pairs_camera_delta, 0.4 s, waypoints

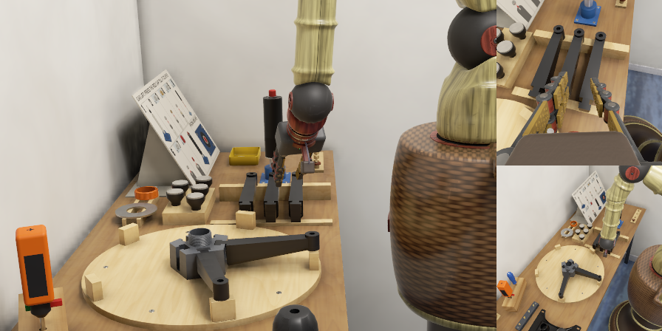R 90 16 1596, -10 49 86, 98 -10 17, 37. Base. Camera 582, -4 -96 -28

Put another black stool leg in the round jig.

position x=+19 y=+4 z=+55 rotation rx=+0.9 ry=+15.1 rz=+4.4 | base forward=+1 left=+0 turn_left=+0.0
